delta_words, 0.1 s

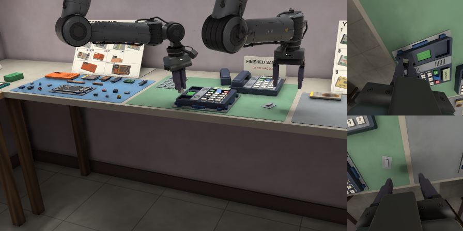R 373 395 1213, 0 100 1, 91 0 -42, 71. L 2 422 1339, 7 100 -1, 83 -6 56, 13. Base. Camera 494, -2 38 93, 100 6 0

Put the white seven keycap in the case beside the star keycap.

R right 0 L right 52 down 1 near 16 ccw 18 tipright 1 close 4 B500500500
